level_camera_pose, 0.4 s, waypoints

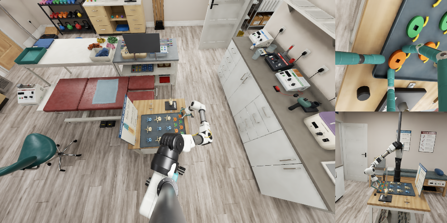R 164 1218 589, -38 93 2, -93 -38 4, 41, tips 0 -18 168, 27 15 200, -28 16 201. Base. Head -69 61. Camera 2030, 0 88 47, 100 0 0
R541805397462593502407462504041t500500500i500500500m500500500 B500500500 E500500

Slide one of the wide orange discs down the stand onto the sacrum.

R540790397462593502407462504026i492499499m508499499
